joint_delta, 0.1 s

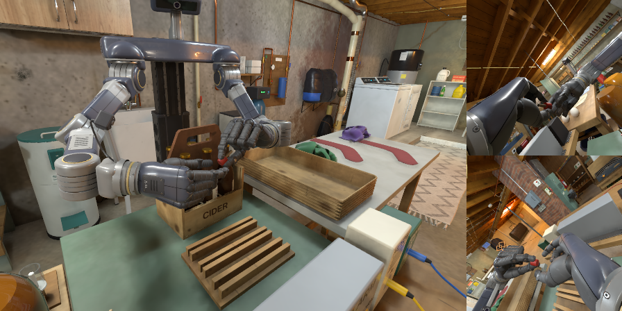R joints 36 65 -58 39 136 -67 -3, 664 -163 274, -18 98 -9, 98 18 0, 20, tips 15 22 124, 15 71 125, 6 43 74, -10 40 66, -22 39 59. L joints 1 55 -35 52 119 -41 -91, 659 -136 286, 40 -77 -49, -10 49 -86, 2, tips 15 -35 124, 16 -60 125, 6 -45 63, -10 -42 56, -22 -42 51. Torso joints 591. Base. Camera 1034 -359 463, -78 51 -36, 53 85 3

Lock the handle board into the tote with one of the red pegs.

R487500509480509484486496t500506500i500496500m499500500r500500500l500499500 L500500500499500500500498t501489496i502512496m500500500r500500500l500500500 B500500500
